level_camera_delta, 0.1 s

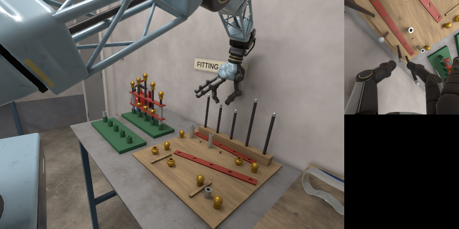R 250 240 844, -13 99 10, -99 -13 -2, 27, tips 0 -27 176, 30 125 156, 0 24 178, -30 125 157. Camera 466, 1 36 93, 100 -4 0

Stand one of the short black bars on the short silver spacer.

R500530500500500500496t500501500i500499501m500499500r500501500
